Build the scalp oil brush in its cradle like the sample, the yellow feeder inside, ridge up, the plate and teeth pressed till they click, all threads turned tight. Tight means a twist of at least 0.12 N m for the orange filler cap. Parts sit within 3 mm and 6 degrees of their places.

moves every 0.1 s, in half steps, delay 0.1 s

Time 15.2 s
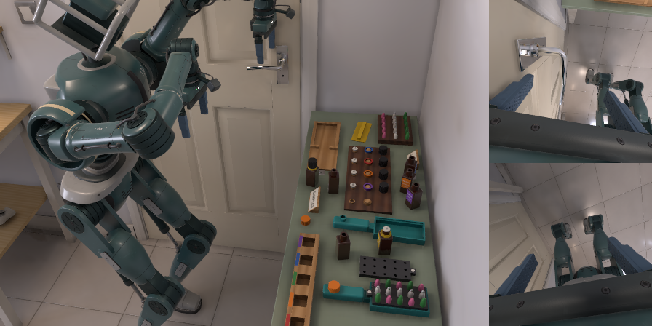C538 R450680531500600500467500406110e439637457 L501680628499600499466499406110e456603573

hold
B501500498
B503500491
B507500482
B511501472
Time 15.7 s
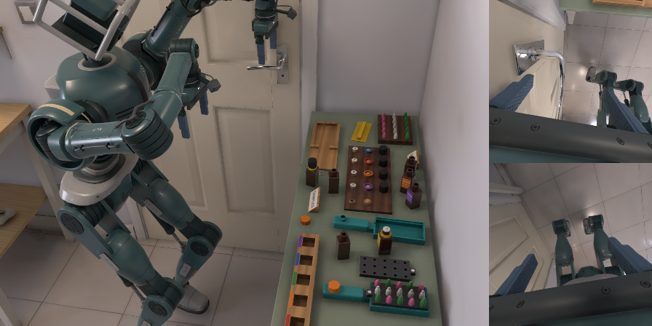C538 R451680528500600500465500406110e437637455 L504680625499600499464499407110e458603571

B514501464
B516501456
B519501449
B522501443
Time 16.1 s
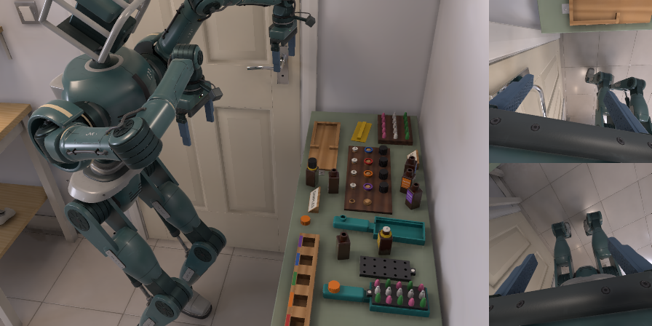C538 R454680517500600500453500412110e431637446 L520680606499600499452499412110e467603558

B525500436
B526500431
B528500426
B529501423
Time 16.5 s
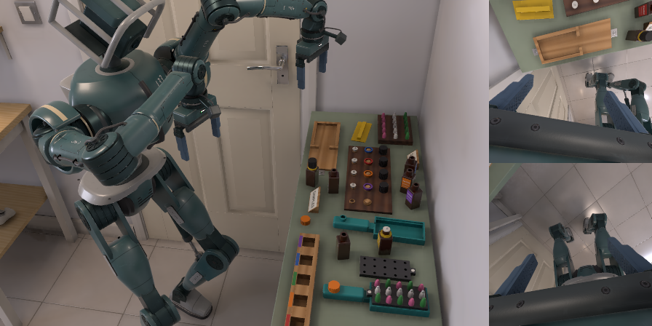C538 R456680501500600500438500422110e423637437 L537680576499600500437499423110e475603542

B529501421
B530500420
B531500418
B530500420
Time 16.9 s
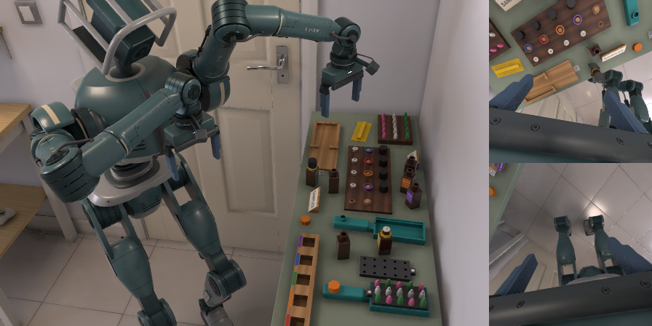C538 R454680477500600500419500442110e402637423 L552680527499600500418499443110e483603508

B530500421
B529500424
B527500428
B525501432
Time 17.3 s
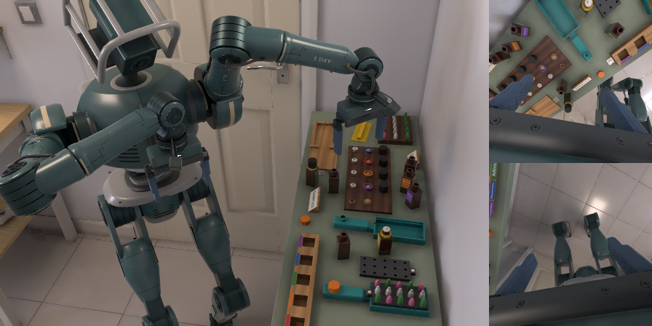C538 R448680459500600500409500460110e388637418 L554680489499600500408499461110e483603487

B523501438
B521501445
B519501452
B515501459
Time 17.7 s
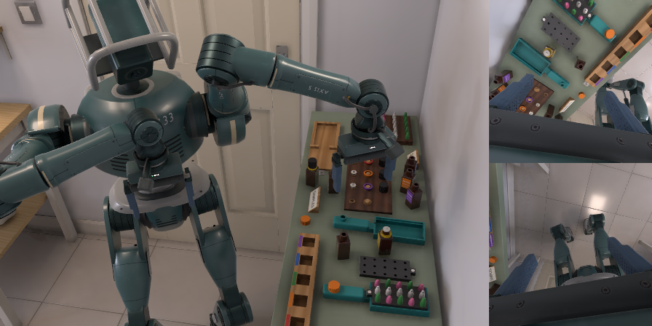C538 R440680445500600500403500477110e373637416 L549680455499600501402499478110e479603465

B512500468
B509500477
B506500485
hold
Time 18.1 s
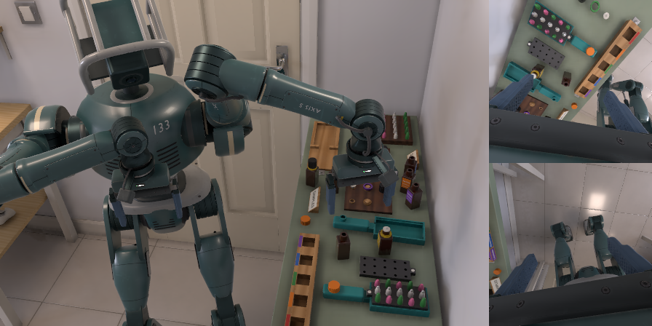C538 R434680439500600500401500486110e364637415 L545680438499600501401499487110e475603454

hold
hold
hold
hold
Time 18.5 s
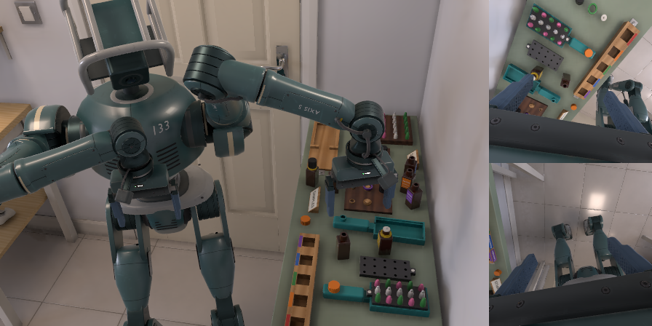C538 R434680439500600500401500486110e363637415 L544680438499600500401499487110e475603453

L504500509500512500500
L507504520500526500500
L510522534500542500500
L516542544500558500460e535478528
